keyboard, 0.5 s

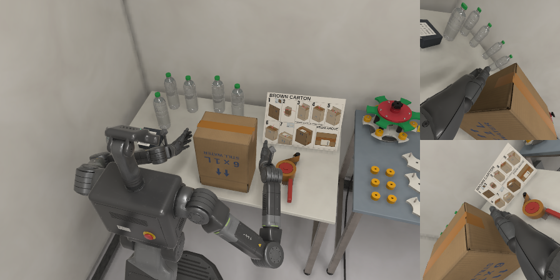R 97 1172 1025, -73 20 65, 67 38 64, 28, tips 56 104 74, 26 140 101, 4 153 102, -18 145 97, -40 123 85. L -144 1174 1098, 97 20 16, 23 -39 -89, 30, tips 56 -104 74, 26 -143 97, 4 -154 102, -18 -145 97, -40 -123 85. Base. Camera 2228, -5 73 68, 100 7 0

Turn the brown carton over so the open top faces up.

R> a31 f47 w22 i10 l3 L> d39 f45 s2 i11 l3
